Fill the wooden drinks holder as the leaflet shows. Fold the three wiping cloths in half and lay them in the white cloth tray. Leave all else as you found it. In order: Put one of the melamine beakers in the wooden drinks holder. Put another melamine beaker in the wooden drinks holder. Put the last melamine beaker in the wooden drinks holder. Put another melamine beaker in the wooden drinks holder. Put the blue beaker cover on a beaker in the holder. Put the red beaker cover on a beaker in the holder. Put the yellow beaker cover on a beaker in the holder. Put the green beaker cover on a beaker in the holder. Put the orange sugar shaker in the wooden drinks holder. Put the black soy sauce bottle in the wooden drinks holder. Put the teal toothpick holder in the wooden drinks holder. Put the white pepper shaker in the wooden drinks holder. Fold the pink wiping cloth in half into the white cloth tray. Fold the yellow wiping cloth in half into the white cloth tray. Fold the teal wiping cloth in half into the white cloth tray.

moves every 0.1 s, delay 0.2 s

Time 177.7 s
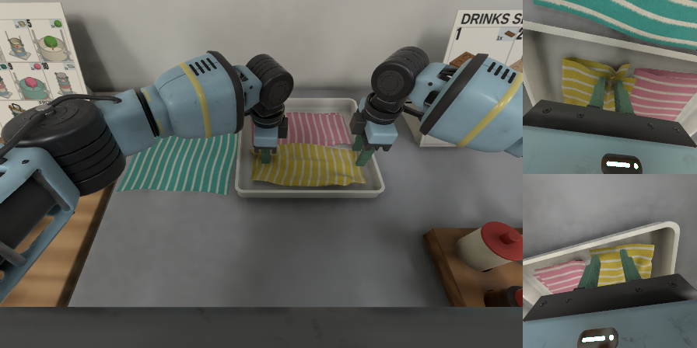C554 R558613345500600500495500400036e608558287 L501620347500600500505500600017e440557302 E500555

hold
hold
L500502500500500500496
hold
L500503499
hold
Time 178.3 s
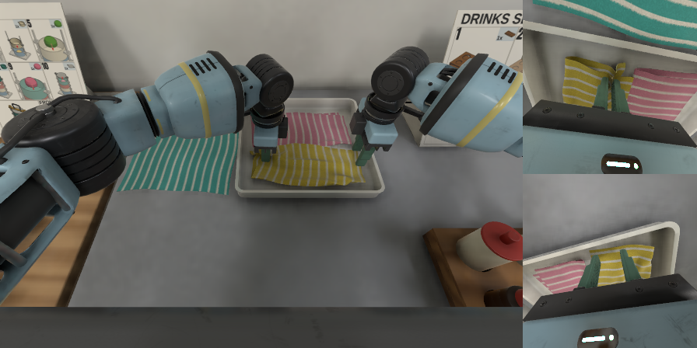C554 R558613345500600500495500400036e608558287 L501620347500600500505500600008e440557302 E500555

L500502499500500500497
hold
L500503500500500500504
hold
L500503500499500500497
hold
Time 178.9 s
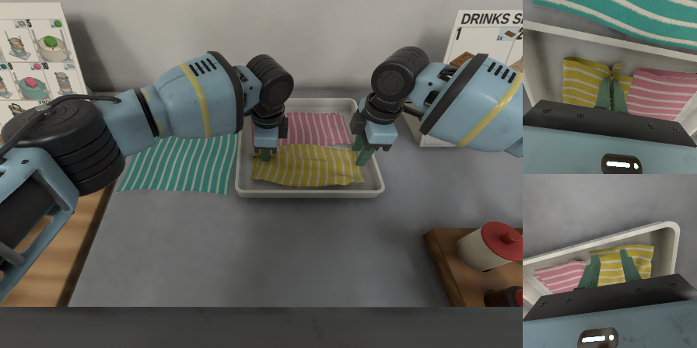C554 R558613345500600500495500400036e608558287 L501620347500600500505500600004e440557302 E500555

hold
hold
L500502499
L500503499500500500504
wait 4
L500498498
L499496496
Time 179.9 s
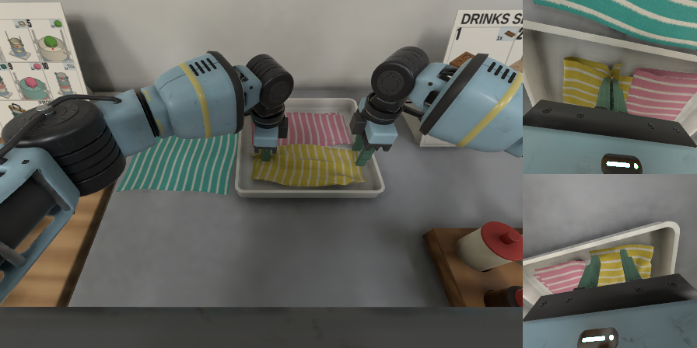C554 R558613345500600500495500400036e608558287 L501620346500600500505500600003e440557302 E500555

L499497494
L500498492
L501499492
L500500492
L500503493
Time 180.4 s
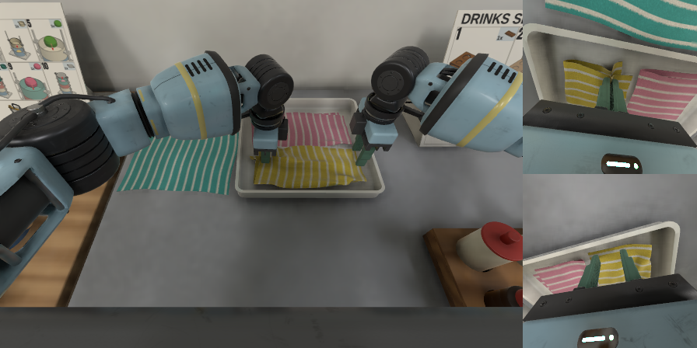C554 R558613345500600500495500400036e608558287 L501619343500600500505500600003e437557302 E500555

L500504495
L500503497
hold
hold
L500501500
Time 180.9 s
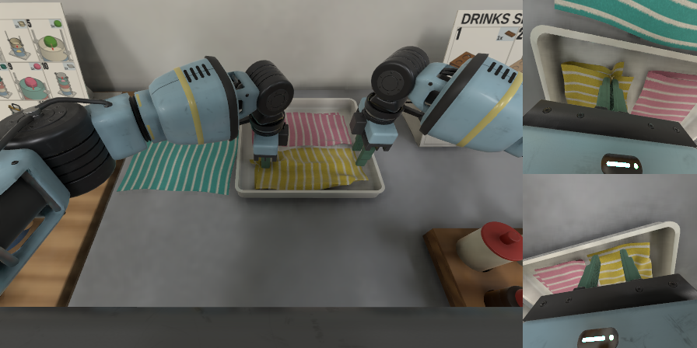C554 R558613345500600500495500400036e608558287 L501620341500600500505500600003e436558301 E500555

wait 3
L500501500
hold
L500502500
L500502500500500500514
L500501500500500500506
hold
L500501500500500500497
hold
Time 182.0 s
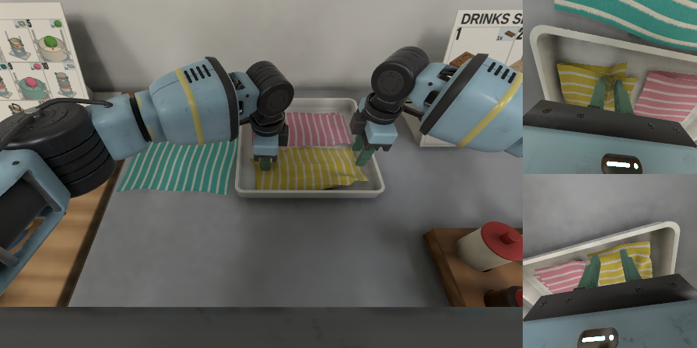C554 R558613345500600500495500400036e608558287 L501620341500600500505500600008e436558301 E500555

hold
L500501500500500500508
hold
hold
hold
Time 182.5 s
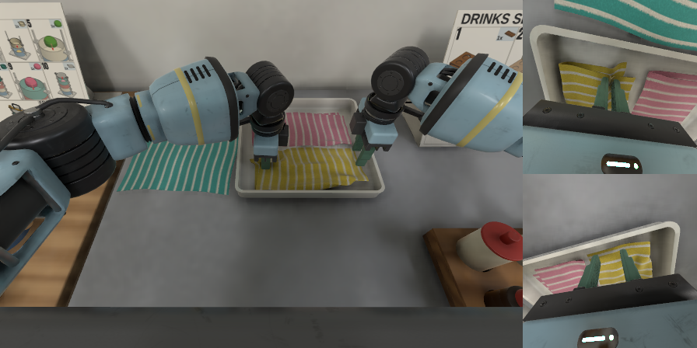C554 R558613345500600500495500400036e608558287 L501620341500600500505500600014e436558301 E500555

hold
L500502500
hold
hold
hold
L500501500
hold
hold
hold
L500502500
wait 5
L500501500
hold
hold
hold
L500502500
hold
hold
hold
hold
L500501500
hold
hold
hold
L500502500
hold
hold
hold
hold
L500501500
hold
hold
hold
L500502500
hold
hold
hold
hold
L500501500
hold
hold
hold
L500502500500500500507
hold
L499501500
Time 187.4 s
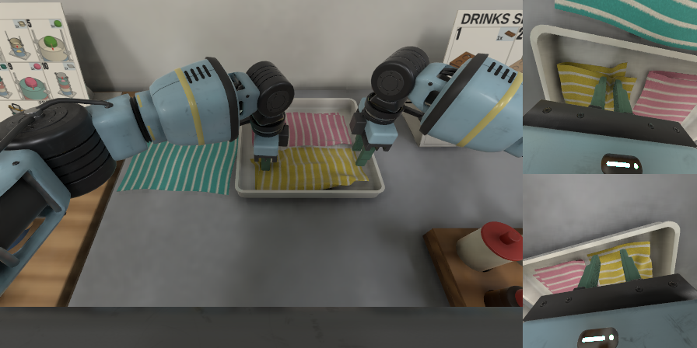C554 R558613345500600500495500400036e608558287 L501620341500600500505500600015e436558301 E500555

hold
L500501501500500500507
hold
L500501500
hold
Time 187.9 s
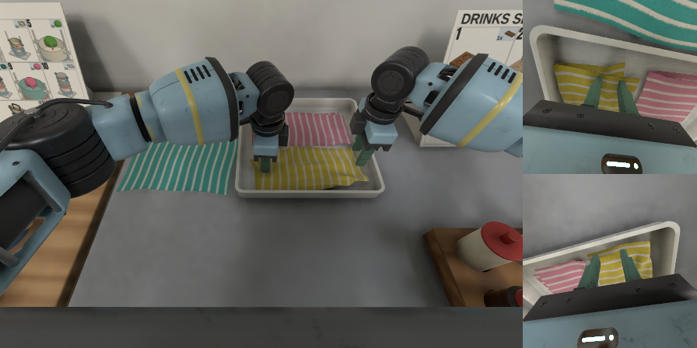C554 R558613345500600500495500400036e608558287 L501620341500600500505500600028e436558301 E500555

L500501500500500500505
hold
hold
L500502500
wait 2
R500499500 L500499500
R500497501500501500496 L500495500500500500497
R499493501 L500488500
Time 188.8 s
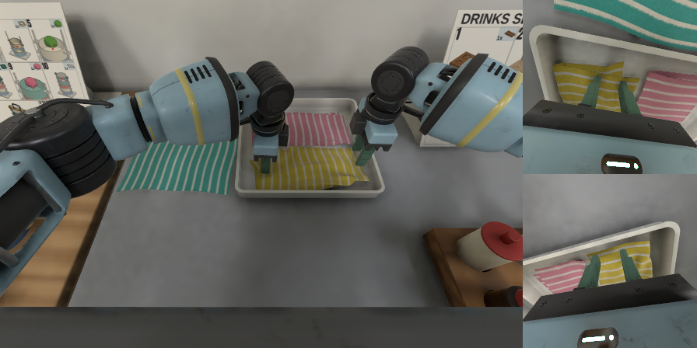C554 R558613345500600500495500400036e608558287 L501619341500600500505500600033e436558301 E500555

R499492501500501500497 L500483500500499500500
R499492502500503500500 L500483501500497500500
R499494502500506500500 L501487501500494500500
R498497502500511500500 L501492502500489500500
R498499502500515500500 L502497503500485500500
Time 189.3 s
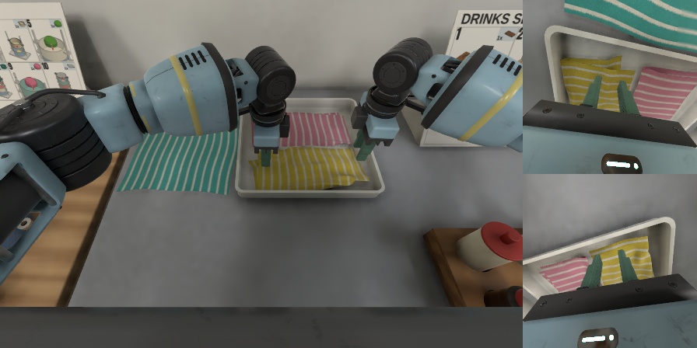C554 R557609346500600500488500401030e608557287 L501612341500600500498500600030e436555302 E500555

R499500502500516499500 L501499503500484500500
R499500502500516499500 L501500503500484499500
R499501502500516500500 L501500504500483499500
R499501502500517500500 L501500504500483500500
R499500502500517500500 L501500503500483500500e502497500
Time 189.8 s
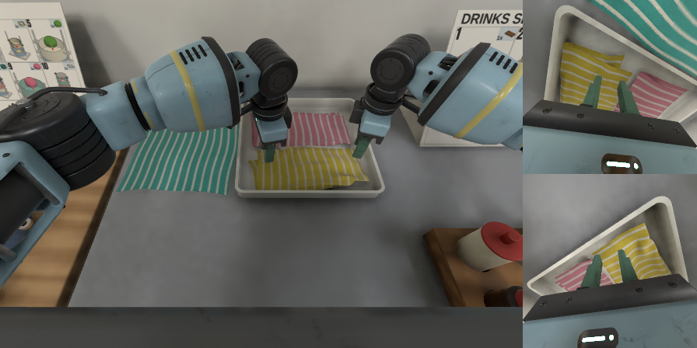C554 R557609347500600500461500408030e606558288 L502611343500600500470500596030e437555302 E500555

R499500502500517500500 L501500503500483500500
R499501502500517500500 L500499504500484500500
R499501502500516500500 L501500504500484500500
R499500502500516500500e499498501 L501500504501483500500
R499500502500517500500 L501500503501483500500
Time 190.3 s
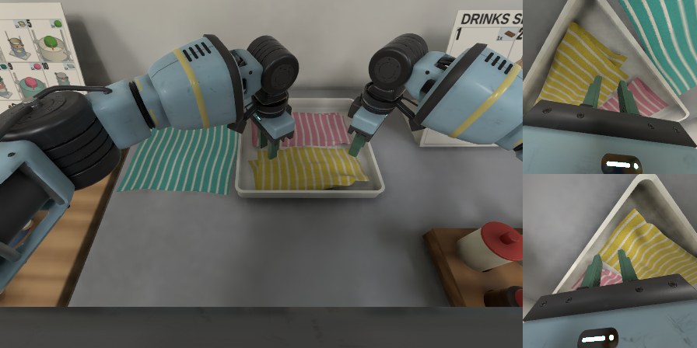C554 R556609348500600500431500427030e605559289 L502611345500600500439500579030e439555302 E500555

R499500502501517500500 L500500503500484499500
R498501502500516500500 L501500503500484499500
R498500502500516500500 L501500503500483500500
R499500502500517499500 L501500503500483500500
R500500502500517499500 L501499504500484500500
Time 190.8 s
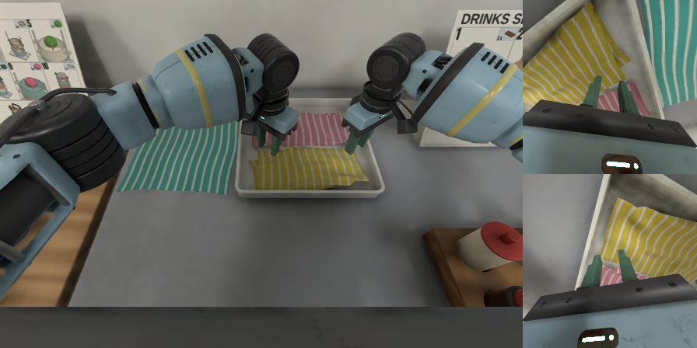C554 R555609349500600500413500450030e604559289 L503611347500600500419500559030e441555302 E500555

R499500502500516500500 L501499504500484500500
R499500502500516500500 L501500504500483500500
R499501502500517500500 L501500503500483500500
R498501502500517500500 L501499503500484499500e502497501
R499500502500516500500 L501500504501484499500
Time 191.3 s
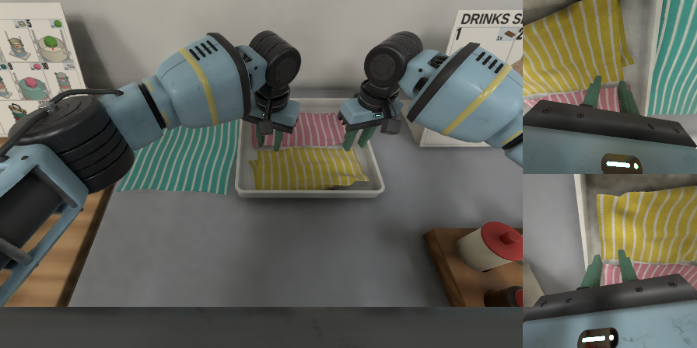C554 R555610350500600500402500480030e603560290 L503611349500600500405500530030e443556301 E500555

R499500502500516500500e499498501 L500500504501484500500
R499500502500515500500 L501500502500485500500
R499500501500511500500 L501500502500489500500
R500500501500507500500 L500500502500493500500
hold
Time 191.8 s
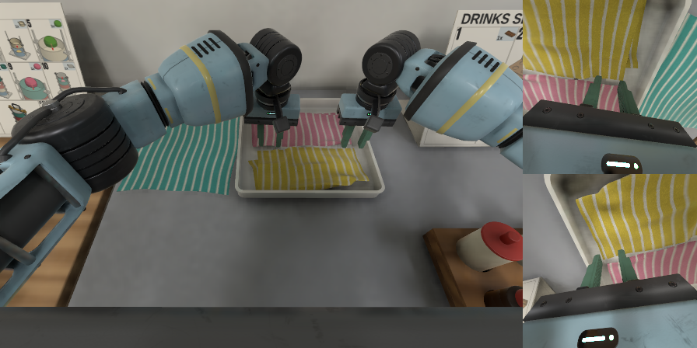C554 R554610351500600500400500508030e602560291 L504611350500600500400500503030e445555301 E500555

R500500500
L500500500500500500500
hold
R500501500 L500501500
R498506502500496500500 L500506500
R496512505501493500500 L499511500
R495515505501493500500 L498513500
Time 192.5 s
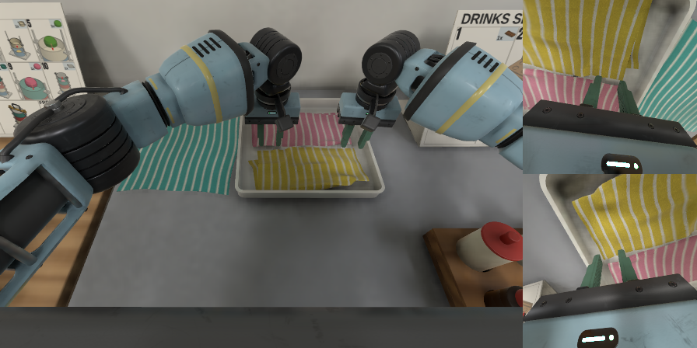C554 R554610352500600500400500510030e601560291 L504611351500600500400500500030e445556301 E500555

R496514504500494500500 L498512500
R498512502 L499512500
R500510501 L500510500
L500506500
hold
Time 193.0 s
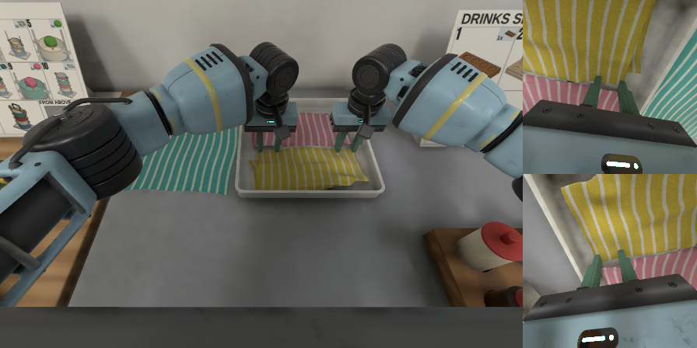C554 R553617353500600500400500500030e598563291 L503618351500600500400500500030e445559301 E500555

hold
R500501500
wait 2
L500501500
R500502500 L500502500
R500503500 L500503500
L500504500
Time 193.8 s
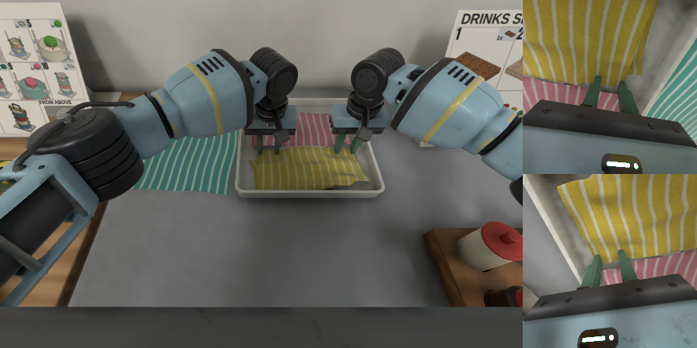C554 R553618354500600500400500500030e598563291 L503619351500600500400500500030e445560301 E500555

L501504500
R500504500 L501504500
L500504500
hold
R500503500
hold
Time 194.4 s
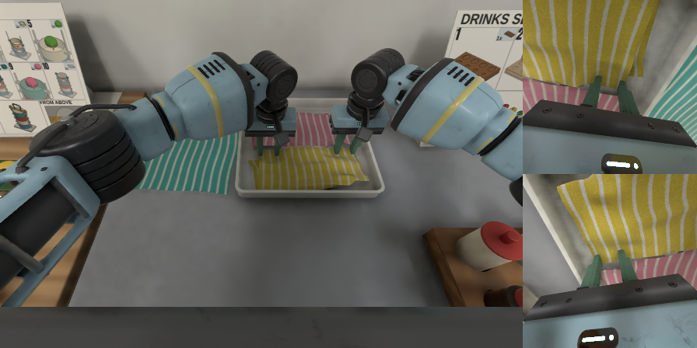C554 R553618354500600501400500500030e598564291 L503620351500600500400500500030e445560301 E500555

hold
R500503500500500499493 L500504500500500500493
R499504500 L501504500
R498504500 L501504501500500501496
R498504500500500500496 L502504500
R498503500500500500493 L502503500500500501494
R498504500499500499495 L502504500
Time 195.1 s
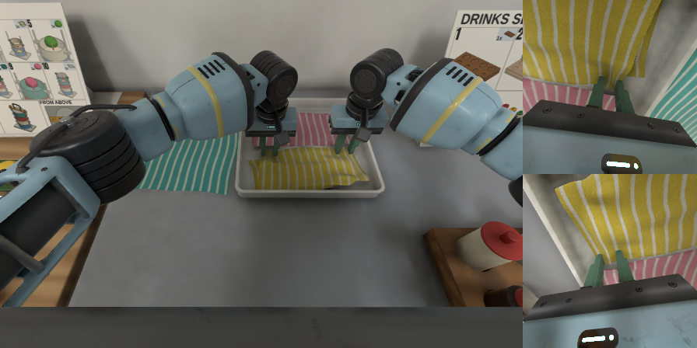C554 R552618354500600501400500500019e598564292 L504620351500600500400500500019e446560301 E500555

R498504500499500499494 L502504501500500500497
R497504500
R498503500500500500497 L502503501499500500497
R498503500 L502504500
R500504500500500500497 L501504500500500501497
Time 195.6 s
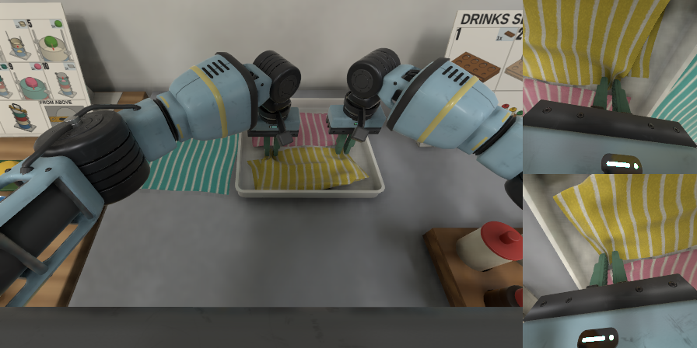C554 R550618354500600500400500500005e597564292 L505620351501600500400501500005e448560300 E500555

R499504500
hold
hold
hold
R500503500500500500504 L500503500500499500504
hold
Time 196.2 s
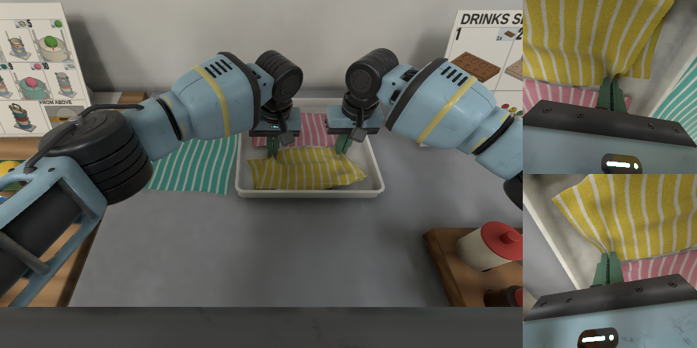C554 R550618354500600501400500500003e597564292 L506620351500600500400500500002e448560300 E500555

R500504500 L500504500500500500500
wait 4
R500502500 L500502500501500500500
R500499499502500500500 L500499500502500500500
R500495498504500500500 L500494499503500500500
R501490496505500500500 L500488499505500500500
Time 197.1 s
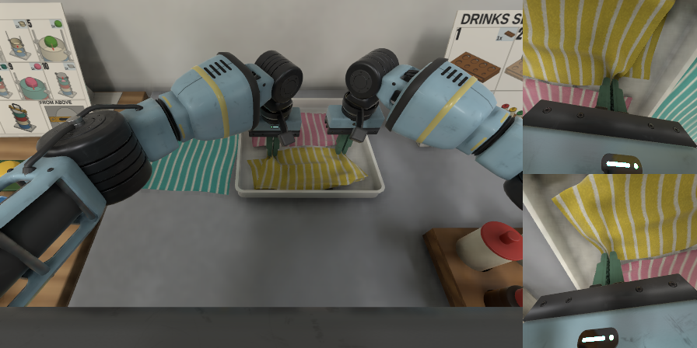C554 R550618353500600501400500500003e598564292 L506620350500600501400500500002e447560300 E500555

R500487495506500500500 L500485498507500500500
R500486496506500500500 L500485497507500500500
R500485496507500500500 L500483497507500500500
R500483496508500500500 L500481497508500500500
R499481495508500500500 L500480496508501500500
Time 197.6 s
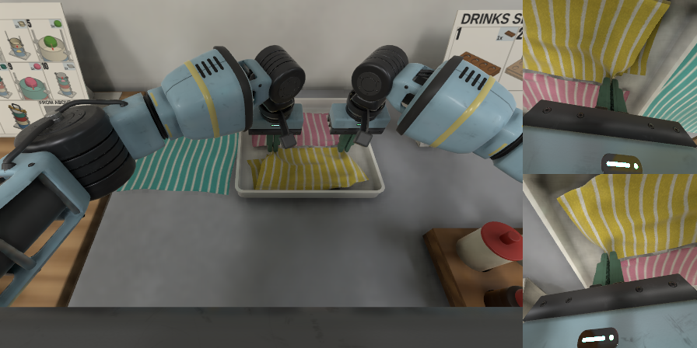C554 R550612351500599512400500500003e604562288 L506613349500599512400500500002e440558301 E500555

R499479495508500500500 L499480495508500500500
R500478496509500500500 L499478495509500500500
R500478496510500500500 L500478495509500500500e490487502
R500478495510500500500 L500478495509500500500
R499478495509500500500 L500478495509500501500
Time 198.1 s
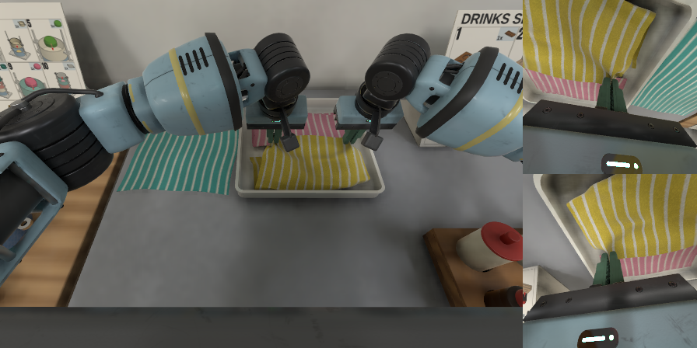C554 R550599348500595531400500500003e610559285 L505600347500595530400500500002e434553302 E500555

R499479496508500500500e509491496 L500479495509500501500
R499481496508500500500 L500480496508500500500
R500486497506500500500 L499486497506500500500
R500491498504500500500 L499491498504500500500
L500496499502500500500
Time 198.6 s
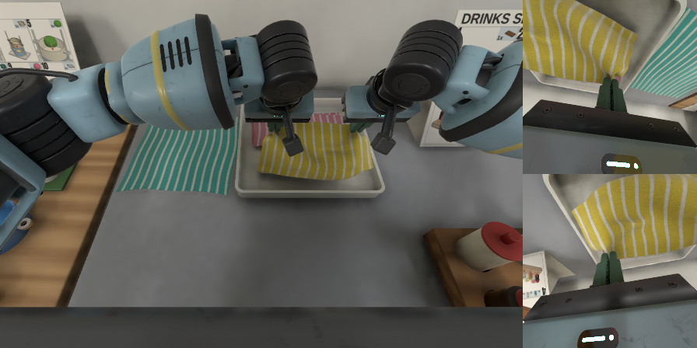C554 R549589346500590544400500500003e614556283 L505590344500590544400500500002e431548303 E500555

R500499500
hold
hold
L500500500
hold
